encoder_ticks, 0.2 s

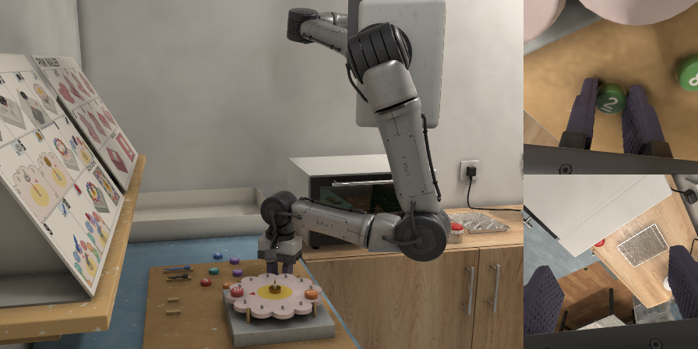R joints 108 31 72 121 72 89 26, 48 -622 488, 0 0 -100, 0 -100 0, 94. L joints -21 1 -11 119 -3 -98 91, 254 176 30, 0 0 -100, 99 -16 0, 25. Torso joints 492. Base. Camera -22 1325 542, 26 -94 -21, -96 -27 -1
3279,2401,2864,3420,2870,3065,2344,94,1805,2058,1927,3401,2013,936,3079,25,492,0,0,2048

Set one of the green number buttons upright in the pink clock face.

3279,2400,2864,3420,2870,3065,2344,94,1809,2064,1929,3420,2020,915,3068,16,492,0,0,2048
